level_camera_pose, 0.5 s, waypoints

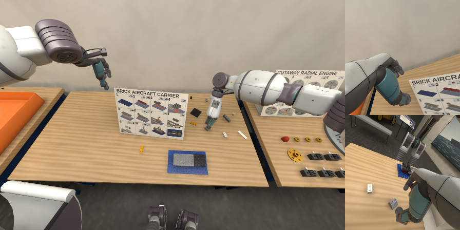R 236 646 411, 0 100 0, -44 0 -90, 40, tips 22 17 145, 22 100 147, 8 54 93. L -321 384 482, 0 100 0, 24 0 -97, 69, tips 21 -13 153, 30 -103 155, 6 -102 154. Base. Camera 734, 0 81 58, 100 0 0
R559661353500600500456500410040t500500500i500500500m500500500 L420596370500600500524500403069t500500500i500500500m500500500 B500500500

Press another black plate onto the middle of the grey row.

R559662353500600500457500410040 L420596371500600500524500403068t499501500 B506498541
